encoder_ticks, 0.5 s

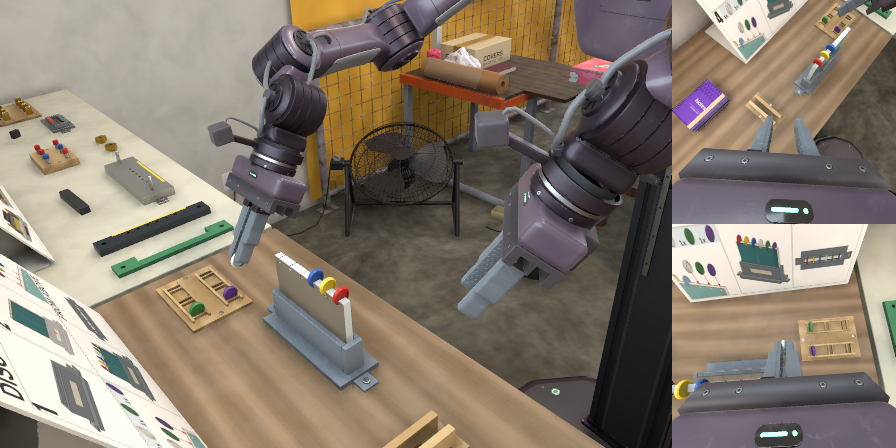R joints 44 34 -41 81 -58 -47 -93, 659 -200 982, 54 6 -84, 11 -99 0, 4. L joints 70 53 -73 107 -62 -12 -92, 546 123 1059, 36 -39 -84, -74 -68 0, 30. Torso joints 839. Base. Camera 870 437 1402, -43 -75 -51, -84 53 -7
2549,2439,1585,2972,1387,1515,991,4,2848,2654,1223,3262,1347,1913,1000,30,839,0,0,2048

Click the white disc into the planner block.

2541,2365,1591,3092,1219,1392,1202,0,2848,2653,1223,3262,1347,1913,1001,30,839,0,0,2048
